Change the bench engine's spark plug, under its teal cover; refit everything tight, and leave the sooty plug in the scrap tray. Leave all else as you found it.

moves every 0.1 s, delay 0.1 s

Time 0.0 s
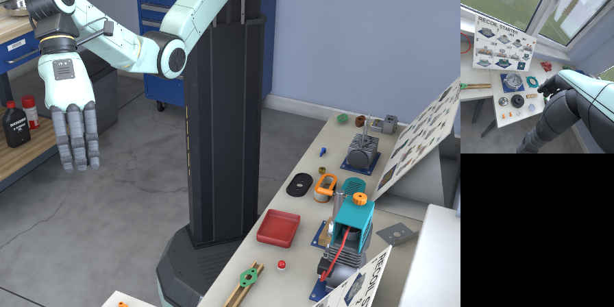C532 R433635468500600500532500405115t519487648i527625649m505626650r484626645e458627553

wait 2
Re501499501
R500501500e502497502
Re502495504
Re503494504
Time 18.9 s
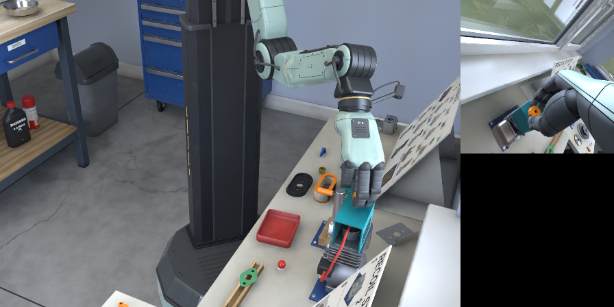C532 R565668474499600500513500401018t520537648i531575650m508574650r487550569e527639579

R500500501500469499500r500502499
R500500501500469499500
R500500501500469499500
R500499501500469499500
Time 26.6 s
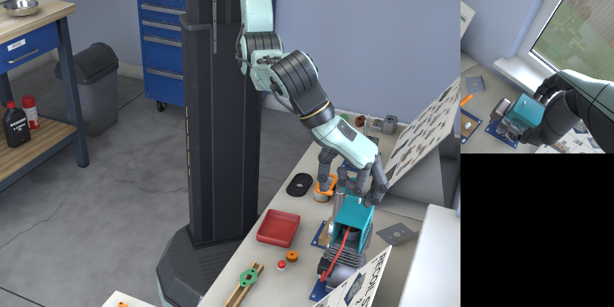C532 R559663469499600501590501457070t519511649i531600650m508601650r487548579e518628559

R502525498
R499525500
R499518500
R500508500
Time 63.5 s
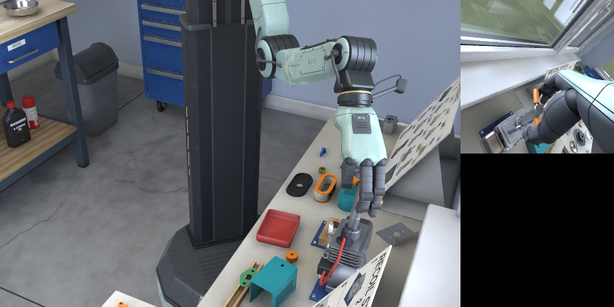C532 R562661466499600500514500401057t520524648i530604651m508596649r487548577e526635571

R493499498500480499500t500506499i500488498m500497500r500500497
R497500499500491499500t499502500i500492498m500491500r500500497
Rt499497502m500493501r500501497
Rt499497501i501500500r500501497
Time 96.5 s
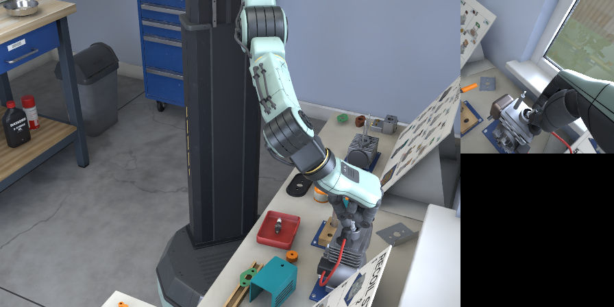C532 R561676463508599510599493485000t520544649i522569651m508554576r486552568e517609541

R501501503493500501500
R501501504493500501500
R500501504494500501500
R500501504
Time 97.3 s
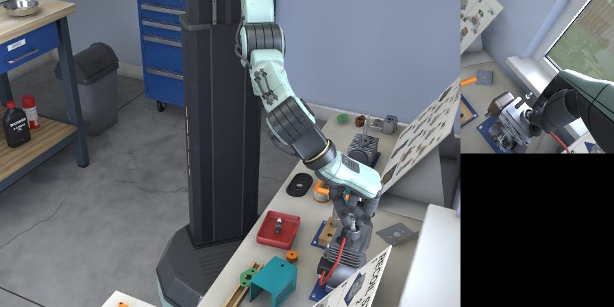C532 R561677465506600499599494485000t520544649i522568651m508554576r486552568e517620550

hold
R500502500500502500500
R500504500500504500500
R500503501500510500500
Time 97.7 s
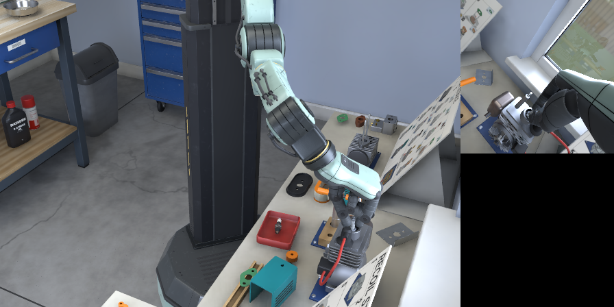C532 R561678465506600499598493482000t520544649i522568651m508554576r486552568e517621551

R499501501500517500500i501492497
R499501501500523500500t502510497i502490496
R499502500500527500500t502512496i502488495
R499501501500528500500t502513496i502486495
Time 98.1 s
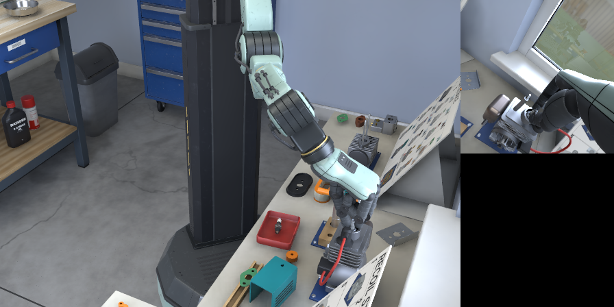C532 R561678465506600497587494451000t519545648i522568650m508554576r486552568e517630562

R500501501500528500500t502514495i502485495
R500501501500528500500t503516495i503483494
R500501501499528500500
R500501501499527500500
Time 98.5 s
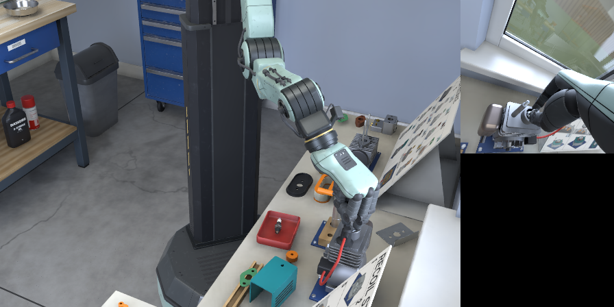C532 R561678466505600495558493419000t519545648i522568650m508554576r486552568e519637573

R500500501500525501500
R500501501500520501500
R500501500500514500500
R500500500500507500500
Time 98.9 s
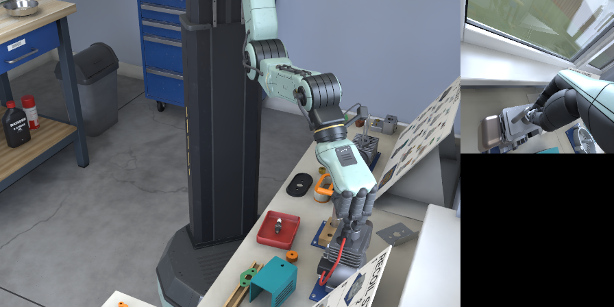C532 R561678466503600494531493405000t519545648i522568650m508554576r486552568e522639578

hold
Rt503511497i501488496r500500499
Rt503506498i501493498
Rt502505498i501494498
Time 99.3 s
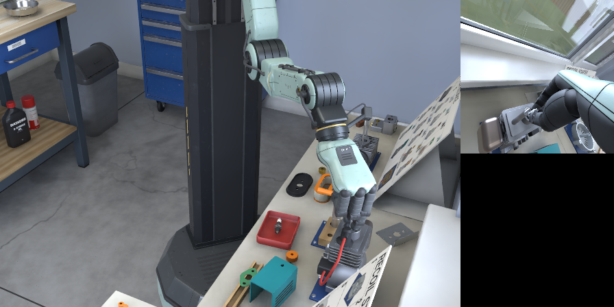C532 R561678466503600494529493405000t519545649i522568650m508554576r486552567e522639578

R500501500t501502499i501498499r500500501
Rt500501500i500499500r500500501
Rt499500500i500501500
hold
Rt500499500i500501500
Rt501497500i500503500
Rt501493500i499506500m500499503r500499503
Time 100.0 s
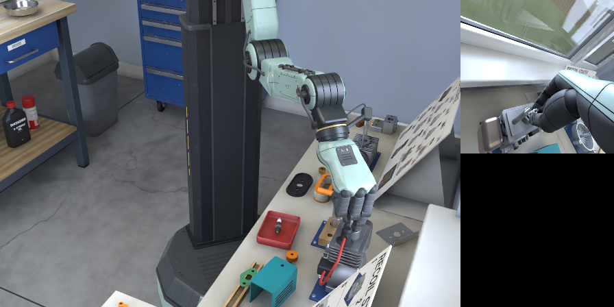C532 R561678466503600494529493405001t519542649i522571651m508554576r486552568e522640578

Rm500499505r500499506
Rt500497500i499503500m500497507r500499506
Rm500499508r500499506
Ri500499500m500501505r500498505
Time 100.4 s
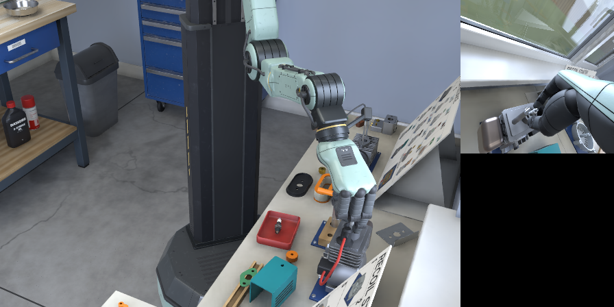C532 R561678466503600494529493405007t519537649i521576650m508551583r486550575e522640578

R500498500m499501505r500498505
R500491500
R501482500m500500503
R501475500m500501502
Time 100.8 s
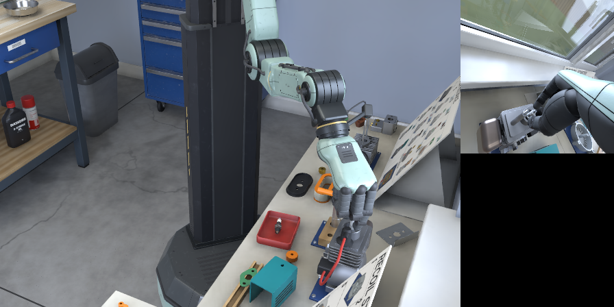C532 R561674466503600494529493405007t519537649i521575651m508552588r486548579e522639577

R501471501
R501475501m500500501
R501481500
R501490499
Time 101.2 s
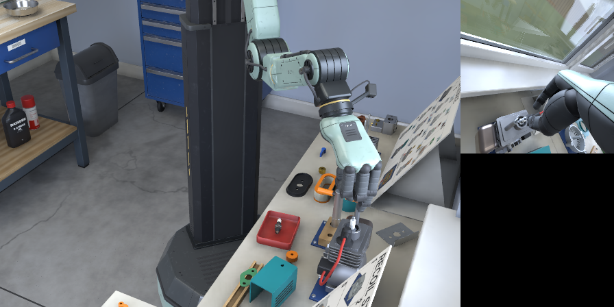C532 R561663466503600494529493405007t519537649i521575651m508552590r486548579e523638574

hold
hold
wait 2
Rt500495501i500508501m500500505
Rt500480503i501523503m499505525
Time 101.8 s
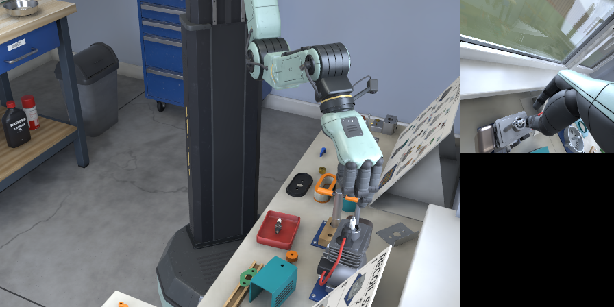C532 R561662466503600494529493405009t519537649i521577651m508552591r486548579e523637574

Rt500463501i504537501m497532550
Rt500459498i508538498m498556552
Rt500469496i507527496m499565532
Rt500483497i506514497m503540509
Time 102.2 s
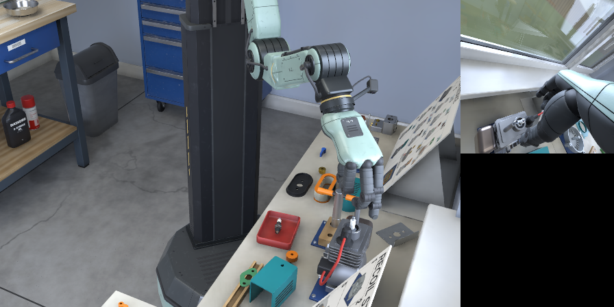C532 R561662466503600494530493405099t519494649i528621651m505604650r486548579e523637574

Rm503522500
hold
hold
R500503512500506500500t500502500i500499500m500497500
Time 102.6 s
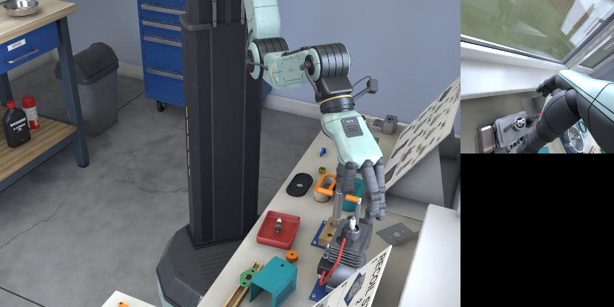C532 R561662466503600494530493405115t519487647i531624650m508626650r486548579e523637574

R501507525501512500500t500505501i500495500m500493500
R502511537502517500500t500508501i500493500m500490500
R502514545502522500500t500509501i500493499m500489500
R502516549502524501500t500510500i500494498m500489500
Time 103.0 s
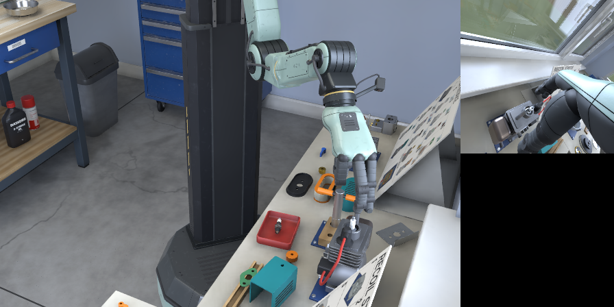C532 R562667481502600495504495400100t519495649i530614651m508615650r486548579e524644587

R503516549503524501500t500511500i500494499m500489500
R503516550503525500500t500511500i501500500m500489500
R503518548503524500500t500511500m500489500
R503524540503518501500t500511500i500503500m500489500
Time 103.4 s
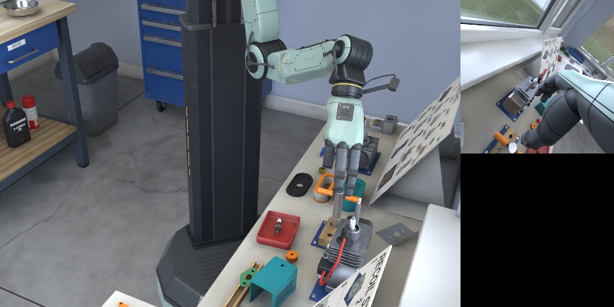C532 R563674503501600497467498406079t519509649i531613650m508601650r486548579e523648601

R503530529503512501500t500510500m500489500
R503530516t500510500m500489500
R502524507501501500500t500509500m500489500
R501513503t500508500m500495500
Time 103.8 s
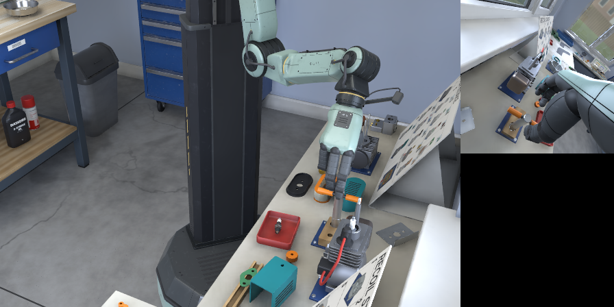C532 R564685511500600500457500410062t519520649i530614650m508589650r486548579e522649606

Rt500508500m500496500
Rt500499500i500497501m500499500
Rt500503499i500493501m500495499r500500498
Rt500499500i500497500m500499500r500500501
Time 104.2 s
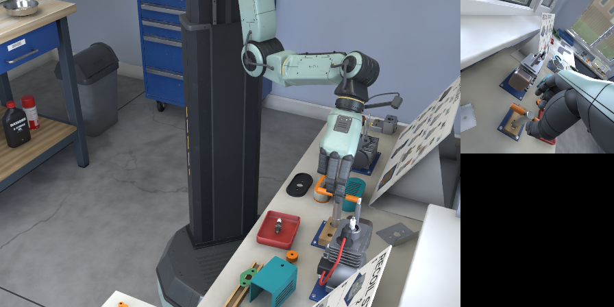C532 R564687512500600500457500410052t519525649i530611651m508583650r486548579e521649607

Rt500502500i500496499r500500501
R500500500t500502500i500495499r500500501
Ri500491500
Rt500503500i500490500
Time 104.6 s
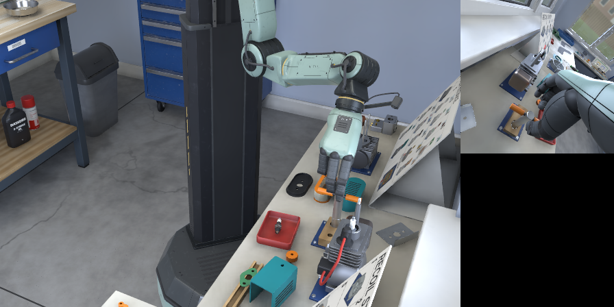C532 R564687512500600500457500410046t519528648i530604650m508583650r486548580e521649607

Ri500489500
Ri500489500
Ri500489500
Ri500489500
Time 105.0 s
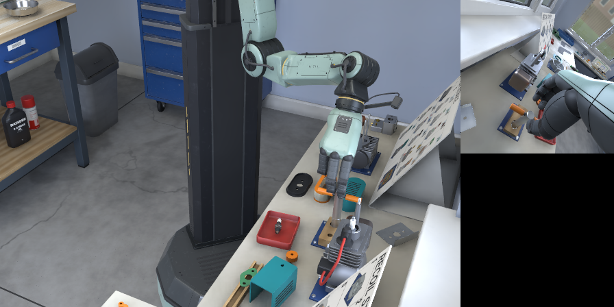C532 R564687512500600500457500410037t519530649i530590650m508583650r486548580e521649607

Rt500505499i500499500m500496499r500500499
R500505500t500501500i500499500m500498500r500501500
R500512500500499500500t500503500i500498500m500497500r500500501
R500514501500498500500i500495500r500500501
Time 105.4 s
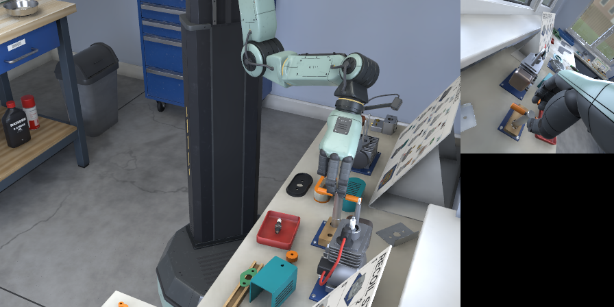C532 R564690512500600500458500409032t519532648i530585650m508580650r486549580e521650608

R500514501i500495500
R500509500500499500500t500499500i500499500
Rt500507499i500497499m500496499r500500498
Rt500501500i500498500m500499500r500500499
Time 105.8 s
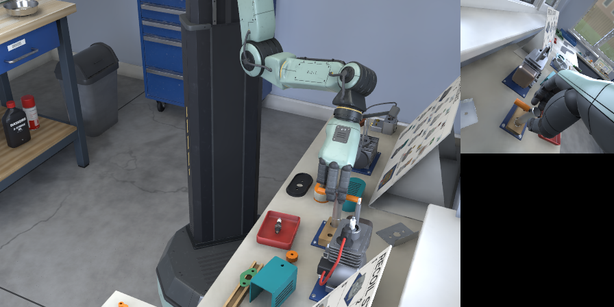C532 R564694512500600500459500409026t520534648i530581650m508578649r487548580e520650609

R500500500t500502500i500498500m500499500
Rt500497501i500501501m500501501r500500501
Rt500501500i500498500m500497500
Rt500504500i500495500m500496500
Ri500494500m500495500
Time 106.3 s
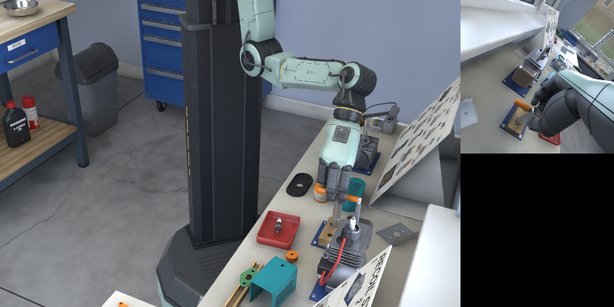C532 R564694512500600500459500409021t520536648i530578650m508575650r487548580e520650609

Rt500504500i500495500m500496500
Rt500503500i500495500m500495500
Rt500499500i500494500m500499500
Rt500501500i500499500
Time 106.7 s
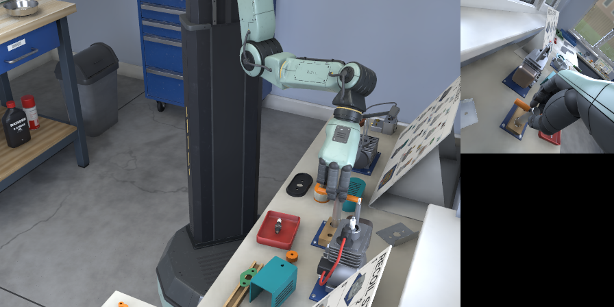C532 R564694512500600500459500409015t520538649i531572651m508572650r487548580e520650609

Rt501509497i499497498m500497498r500500498
Rt501516495i499495497m500494497r500500496
Rt501514496
Rr500500496
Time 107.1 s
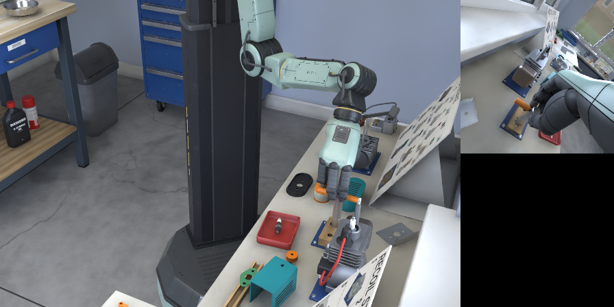C532 R564694512500600500459500409012t520540648i531572650m508571649r487549577e520650609

Ri499494498r500500497
Rr500500497
Rr500501497
hold
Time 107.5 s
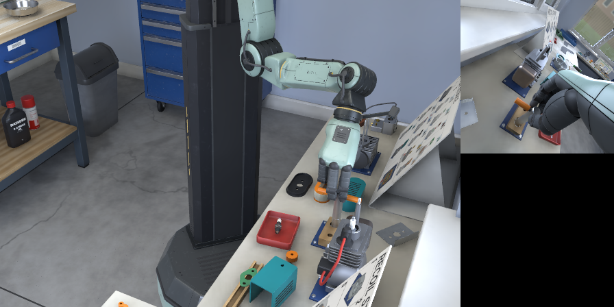C532 R564694512500600500459500409012t520540648i531572650m508571649r487549573e520650609

R500497500t501513496i499493498m499493497r500501497
R500489500t501514496r500501497
R500481500r500501497
R500475500r500501498
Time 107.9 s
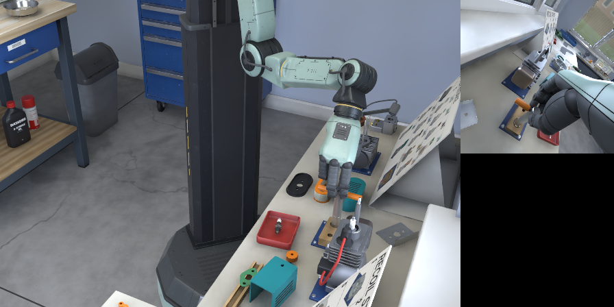C532 R564689512500600500459500409012t520541648i531572650m508571649r486550569e521650608

R500470499t501515495i498492497m500492497r500501498
R499461498t501517494i498491497
R497456494
R493457485
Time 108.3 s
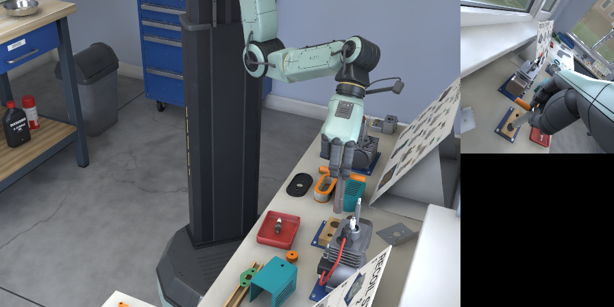C532 R563673511500600500459500409011t520541648i531572650m508571650r486551567e524648604

R489460476
R486463469
R485466465500498500500
R486470462500494500500
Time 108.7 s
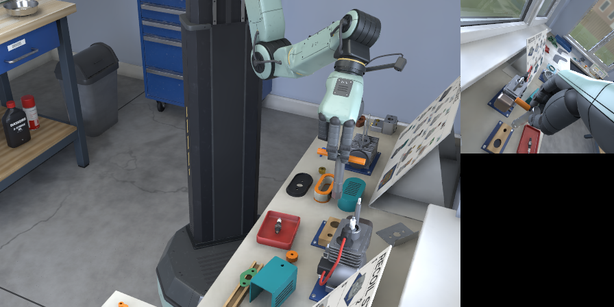C532 R559658500500600500460500409011t520541648i531572650m508571650r486551567e527645594

R489473459500490500500
R493475456499485500500
R497479456499483500500
R505486459499486500500
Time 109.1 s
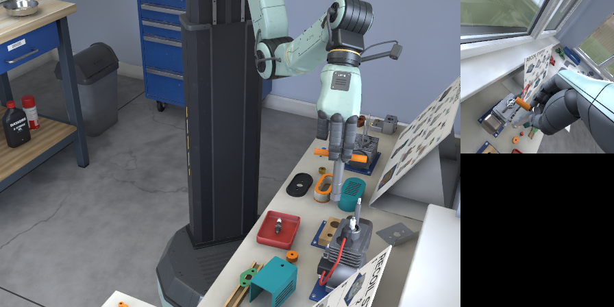C532 R554646479500600501480501402011t520541648i531572650m508571650r486551567e529636575

R513492464499490500500
R518497475499495500500
R517501485
R511502495
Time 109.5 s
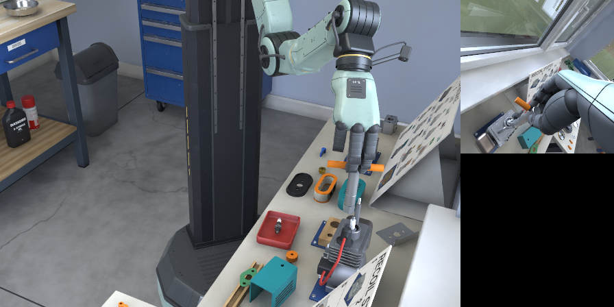C532 R560644467499600501490501401011t520541648i531572650m508571650r486551567e531631566

R503500500
hold
hold
R500507501498499500500
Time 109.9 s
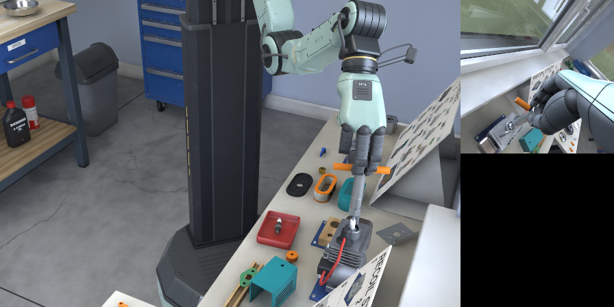C532 R561644466500600500489500401011t520541648i531572650m508571650r486551567e532630566

R501513502497498500500
R501514502497498501500
R500511502497498501500
R500509502
